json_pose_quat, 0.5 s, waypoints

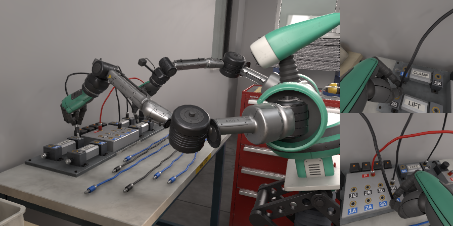R 679 36 154, 14 41 -90, 83 -54 -11, 0, tips 16 40 123, 16 54 126, 7 45 63, -10 44 56, -22 42 51. L 740 319 155, 20 -38 -91, -78 -62 9, 0, tips 15 -39 125, 16 -57 126, 7 -44 70, -10 -41 62, -22 -40 56. Base. Camera 76 1103 413, 38 -90 -21, -92 -40 5
{"right": {"position": [0.679, 0.036, 0.154], "rotation": [0.150, -0.863, -0.454, -0.162], "gripper": 0.000, "thumb": [0.016, 0.040, 0.123], "index": [0.016, 0.054, 0.126], "middle": [0.007, 0.045, 0.063], "ring": [-0.010, 0.044, 0.056], "little": [-0.022, 0.042, 0.051]}, "left": {"position": [0.740, 0.319, 0.155], "rotation": [0.132, 0.883, -0.416, 0.174], "gripper": 0.000, "thumb": [0.015, -0.039, 0.125], "index": [0.016, -0.057, 0.126], "middle": [0.007, -0.044, 0.070], "ring": [-0.010, -0.041, 0.062], "little": [-0.022, -0.040, 0.056]}, "base": [0.000, 0.000, 0.000]}

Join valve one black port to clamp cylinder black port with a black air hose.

{"right": {"position": [0.736, 0.129, 0.150], "rotation": [0.182, -0.832, -0.468, -0.236], "thumb": [0.016, 0.053, 0.119], "index": [0.019, 0.037, 0.119], "middle": [0.007, 0.044, 0.065], "ring": [-0.010, 0.042, 0.058], "little": [-0.021, 0.041, 0.052]}, "left": {"position": [0.810, 0.242, 0.148], "rotation": [0.153, 0.863, -0.411, 0.252], "thumb": [0.016, -0.048, 0.122], "index": [0.017, -0.047, 0.123], "middle": [0.007, -0.044, 0.069], "little": [-0.021, -0.040, 0.055]}}
